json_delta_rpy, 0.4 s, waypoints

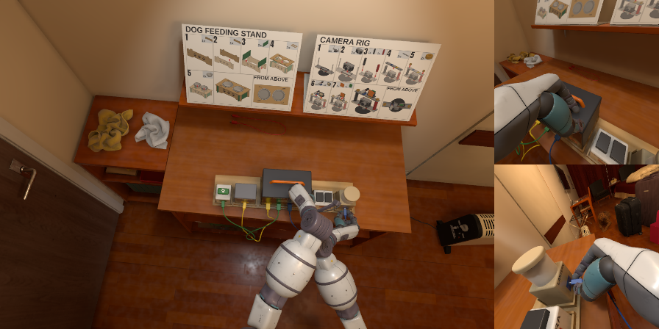R 968 -305 809, 75 -34 -56, -44 -90 -4, 0, tips 13 44 151, 25 68 155, 9 56 79. L 1059 -123 926, 27 -39 -88, -83 -56 0, 7, tips 22 -38 154, 23 -78 155, 9 -54 93. Base. Camera 728 194 2181, 37 -8 -93, -19 -98 1

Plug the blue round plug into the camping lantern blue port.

{"right": {"position": {"x": 0.7, "y": -0.4, "z": -3.6}, "rotation": {"roll": -1.6, "pitch": -13.6, "yaw": 3.4}, "thumb": {"thumb_x": 5.6, "thumb_y": 9.6, "thumb_z": -2.1}, "index": {"index_x": 2.0, "index_y": -10.9, "index_z": -3.0}, "middle": {"middle_x": 0.0, "middle_y": 0.0, "middle_z": -0.1}}, "left": {"position": {"x": 1.4, "y": -1.1, "z": -9.2}, "rotation": {"roll": 0.3, "pitch": 0.1, "yaw": 0.1}, "grip": 0.10, "thumb": {"thumb_x": -3.0, "thumb_y": 4.6, "thumb_z": 1.0}, "index": {"index_x": 0.0, "index_y": 0.1, "index_z": 0.0}, "middle": {"middle_x": 0.0, "middle_y": -0.1, "middle_z": -0.3}}, "base": {"forward": 0.1, "left": -0.1, "turn_left": 0.0}}
